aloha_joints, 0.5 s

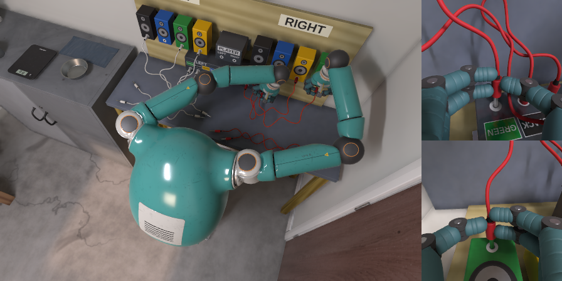R joints 122 96 -71 95 104 -100 -61, 503 -394 1103, 21 0 -98, -1 100 0, 4, tips 0 -14 130, 12 5 132, -12 10 131. L joints 135 -5 -84 35 96 -97 -27, 504 -187 967, 18 20 -96, 4 98 21, 4, tips 0 17 131, 12 -2 132, -12 -5 134. Torso joints 407. Base. Camera -293 -224 1978, 43 16 -89, 36 -93 1
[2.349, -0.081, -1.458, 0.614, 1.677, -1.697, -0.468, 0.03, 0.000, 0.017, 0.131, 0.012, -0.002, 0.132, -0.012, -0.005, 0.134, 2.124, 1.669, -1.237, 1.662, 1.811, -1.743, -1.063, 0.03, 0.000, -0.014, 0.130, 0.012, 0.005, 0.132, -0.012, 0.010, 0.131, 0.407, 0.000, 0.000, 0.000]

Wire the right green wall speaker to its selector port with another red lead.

[2.347, -0.104, -1.460, 0.549, 1.669, -1.696, -0.511, 0.00, 0.000, 0.003, 0.123, 0.012, 0.007, 0.125, -0.012, 0.009, 0.125, 2.121, 1.652, -1.237, 1.637, 1.802, -1.743, -1.073, 0.00, 0.000, -0.002, 0.123, 0.012, -0.005, 0.125, -0.012, 0.000, 0.125, 0.407, 0.000, 0.000, 0.000]
